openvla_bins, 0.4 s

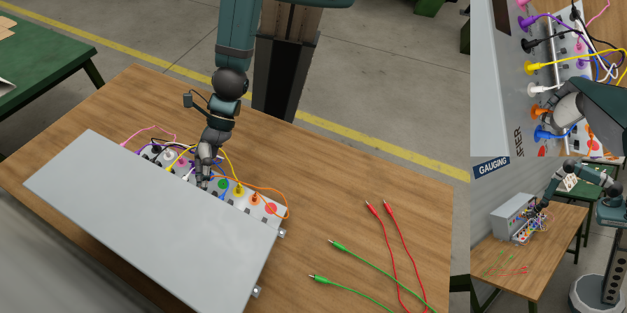R -74 67 511, -3 94 -34, -38 30 88, 0, tips 13 37 123, 16 59 124, 7 44 65. Camera 1447, -1 -55 -83

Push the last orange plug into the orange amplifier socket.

127 131 128 128 128 128 1 128 128 128 128 128 128 128 128 127
